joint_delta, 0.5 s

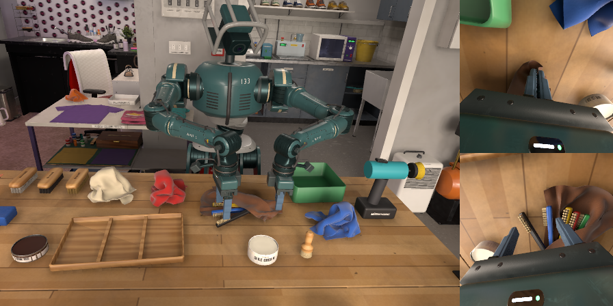R joints 84 5 -85 57 83 -91 -52, 562 -19 53, 0 -1 -100, -97 -23 1, 76. L joints 84 33 -90 85 85 -87 -38, 517 160 33, -1 0 -100, 100 0 -1, 3. Torso joints 394. Base. Camera 1350 -55 604, -90 5 -43, 3 100 6

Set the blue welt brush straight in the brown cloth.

R495497498494496506497500 L500500500500500500500497 B500500500
